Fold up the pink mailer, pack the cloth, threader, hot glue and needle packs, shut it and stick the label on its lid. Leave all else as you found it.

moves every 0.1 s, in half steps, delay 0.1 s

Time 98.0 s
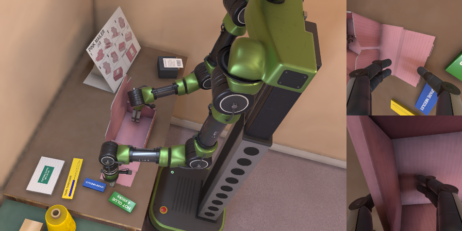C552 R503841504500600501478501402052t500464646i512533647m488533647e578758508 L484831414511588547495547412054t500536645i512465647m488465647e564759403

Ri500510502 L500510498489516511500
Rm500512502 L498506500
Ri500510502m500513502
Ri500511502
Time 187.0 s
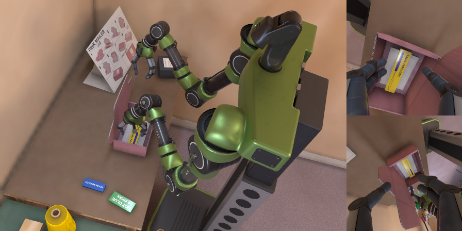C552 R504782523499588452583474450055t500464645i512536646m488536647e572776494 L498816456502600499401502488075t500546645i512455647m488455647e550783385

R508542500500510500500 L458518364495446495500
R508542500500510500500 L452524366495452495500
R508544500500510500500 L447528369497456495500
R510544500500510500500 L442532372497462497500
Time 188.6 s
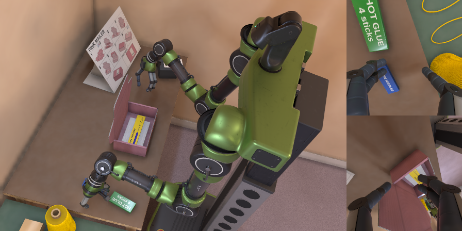C552 R508804524492588453573474437055t500464645i512536646m488536647e584782484 L466833382502600501434502425075t500547645i512455647m488455646e558785366

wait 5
R501498498
hold
hold
R502494500 L502496500
R502482500e498486500 L502484500e498486500
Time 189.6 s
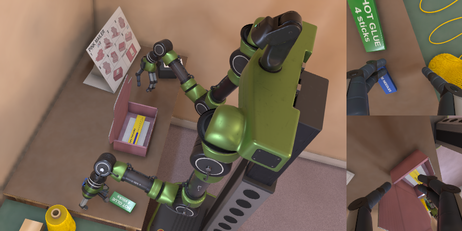C552 R508805524491588453573474437055t500464645i512536646m488536647e584782484 L465833381501600501435501424075t500547645i512455647m488455646e558785366

R502466500e498468500 L502468500e498468500
R502448500e498452500 L502448500e496452501
R501434498e497444503 L502434500e496444501
R501432498e497442503 L501432498e496444501
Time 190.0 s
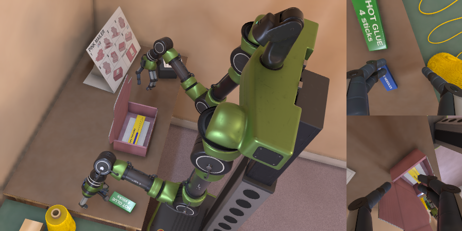C552 R508802524491588453573474437055t500464645i512536646m488536647e584778484 L465830381501600501435501424075t500547645i512455647m488455646e558781366

R501436498e497442503 L501436498e496444501
R502442500e498444500 L501442498e496444501
R502444500e498444500 L500444500e496444501
R502444500e500444500 L500446500e496444501
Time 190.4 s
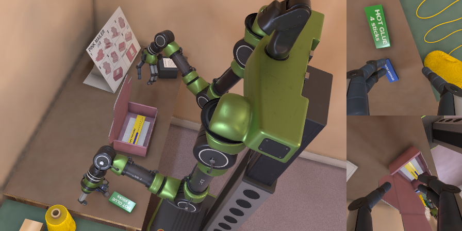C552 R508790524492588453573474437055t500464645i512536646m488536647e584769485 L465818381501600501435501424075t500547645i512455647m488455646e558773366

R502444500e500444500 L502444500e496444501
R502446500e500444500 L502446500e498444500
R502456500e501444498 L502456500e500444500
R501472498e501460498 L502472500e498460500
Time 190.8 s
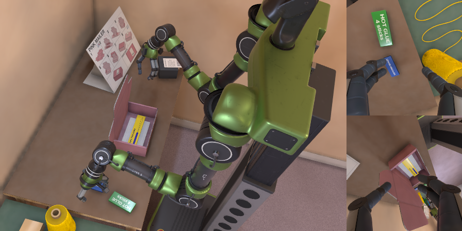C552 R508781524491588453573474437055t500464645i512536646m488536647e584760485 L465810381501600501435501424075t500547645i512455647m488455646e558764366

R501486498
hold
hold
hold
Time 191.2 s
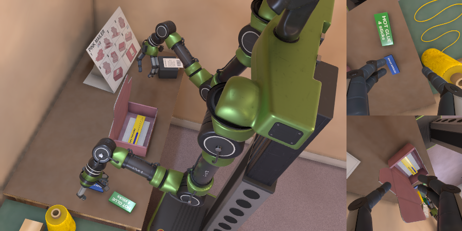C552 R508778524492588453573474437055t500464645i512536646m488536647e585755484 L465807381501600501435501424075t500547645i512455647m488455646e558759366

B500497502
B499488508
B497474517
B496461526
B495450533
